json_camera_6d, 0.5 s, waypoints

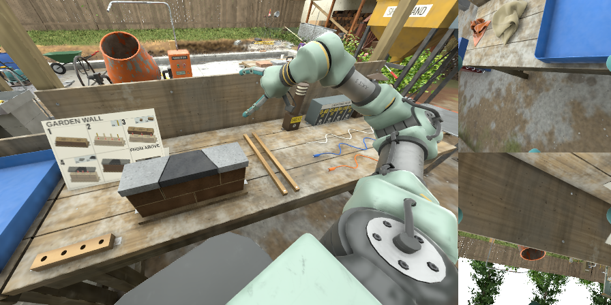R 89 -209 545, -45 -2 89, -89 11 -44, 142, tips 0 -82 147, 71 41 147, -71 41 147. L -669 221 59, -76 23 61, 54 -31 79, 142, tips 0 82 146, 71 -41 147, -71 -41 147. Base. Head -33 41. Camera 1373, 0 -75 -66
{"right": {"position": [0.089, -0.209, 0.545], "rotation": [0.088, 0.994, 0.066, -0.889, 0.108, -0.444], "gripper": 0.142, "thumb": [0.000, -0.082, 0.147], "index": [0.071, 0.041, 0.147], "middle": [-0.071, 0.041, 0.147]}, "left": {"position": [-0.669, 0.221, 0.059], "rotation": [-0.364, -0.925, -0.113, 0.536, -0.307, 0.787], "gripper": 0.142, "thumb": [0.000, 0.082, 0.146], "index": [0.071, -0.041, 0.147], "middle": [-0.071, -0.041, 0.147]}, "base": [0.000, 0.000, 0.000], "head": [-0.576, 0.719]}

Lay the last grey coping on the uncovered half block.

{"done": true}
